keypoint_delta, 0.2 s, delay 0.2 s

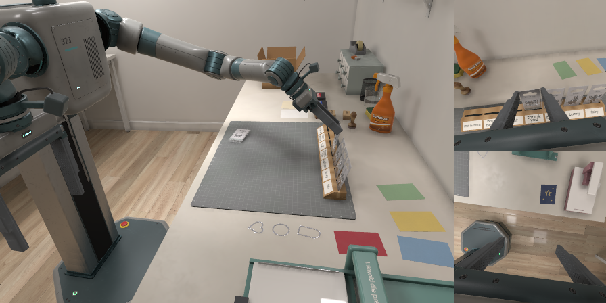R -328 323 402, 0 100 0, -22 0 -98, 128. L 328 440 910, 70 69 -18, -19 -6 -98, 53. Base. Camera 564, -4 49 87, 100 7 0

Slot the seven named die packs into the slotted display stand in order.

R500500500500500500500500500 L498510497500504508499499497 B500500500
